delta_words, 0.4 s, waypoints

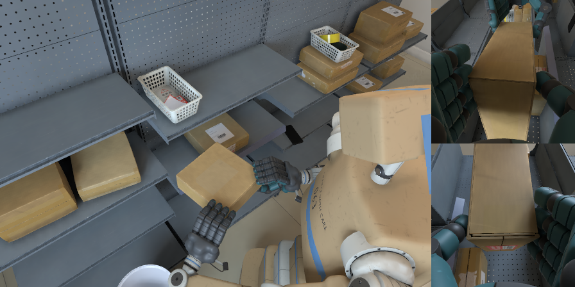R 192 1026 692, -99 -4 -11, 3 -100 1, 82, tips 0 -57 180, 43 51 184, 14 51 184, -14 51 184, -43 51 184. L 41 1029 530, 52 -17 84, 9 99 14, 84, tips 0 56 180, 43 -53 183, 14 -53 183, -14 -53 183, -43 -53 183. Camera 1174, 1 76 65, 100 -2 0

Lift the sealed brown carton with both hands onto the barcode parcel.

R left 17 down 9 away 48 ccw 3 close 14t500524497i500489499m500489499r500490499l500489499 L left 12 down 8 away 43 ccw 4 close 15t500475497i500510499m500510499r500510499l500510499
